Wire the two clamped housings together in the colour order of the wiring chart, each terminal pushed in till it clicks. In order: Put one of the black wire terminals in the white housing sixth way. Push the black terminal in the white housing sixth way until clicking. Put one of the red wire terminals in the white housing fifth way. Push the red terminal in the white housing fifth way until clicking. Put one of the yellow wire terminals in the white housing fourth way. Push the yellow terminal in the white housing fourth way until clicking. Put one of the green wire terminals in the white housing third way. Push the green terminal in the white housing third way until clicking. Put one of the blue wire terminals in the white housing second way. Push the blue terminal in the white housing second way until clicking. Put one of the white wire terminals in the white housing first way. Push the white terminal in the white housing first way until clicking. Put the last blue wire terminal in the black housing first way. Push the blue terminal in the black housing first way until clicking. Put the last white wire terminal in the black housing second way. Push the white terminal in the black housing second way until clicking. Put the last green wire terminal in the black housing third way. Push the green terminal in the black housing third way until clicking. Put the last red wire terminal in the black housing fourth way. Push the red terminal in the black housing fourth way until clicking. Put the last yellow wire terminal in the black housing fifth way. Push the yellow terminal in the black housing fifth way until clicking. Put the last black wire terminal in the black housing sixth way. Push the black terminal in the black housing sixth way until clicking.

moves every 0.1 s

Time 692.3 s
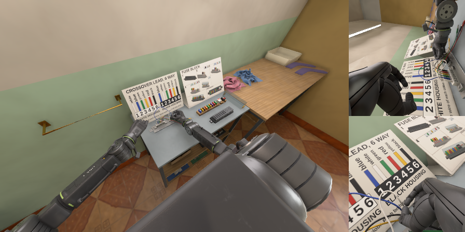C550 R497658388409527531532500595000t514531591i516545592m506536559r492534553l482533548e564619293 L457631343483563576434550444006t515474590i515447592m505463562r492466556l482467549e410605234 E466550

hold
hold
hold
Rr500500501l500500501
hold
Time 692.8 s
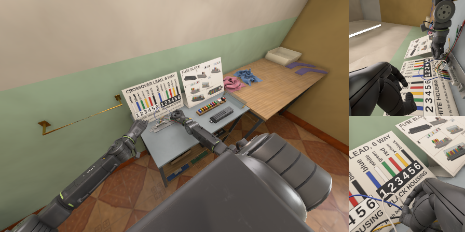C550 R496657388409527531532500595000t514532591i516544592m506536560r492534554l482533548e564619292 L457631343483563576434550444006t515474590i515447592m505463562r492466556l482467549e410605234 E466550

hold
Rt501504498i501496498
Rt502509495i502492495m500500499r500500498l500500499
Rt502513492i502488492m500500497l500500498
Rt502514492i503488492r500500498
R500500499t502511494i502490494m500500497r500500498l501500498
